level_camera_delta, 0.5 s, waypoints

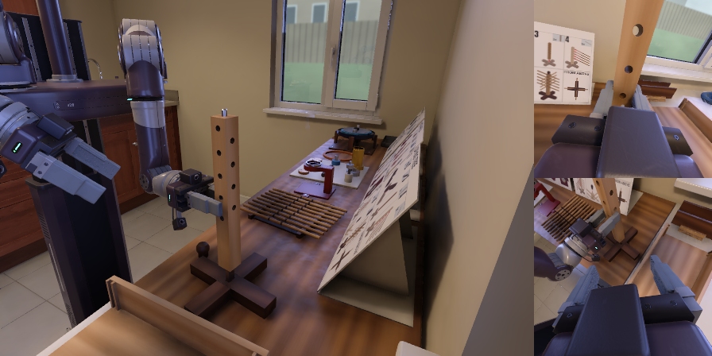R -268 185 446, 73 66 17, 24 -1 -97, 94. L -79 260 516, 80 0 -59, -59 0 -80, 34. Base. Camera 469, 1 37 93, 100 -2 0

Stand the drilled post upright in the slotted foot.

R500500500 L500513500500499498466 B500500500
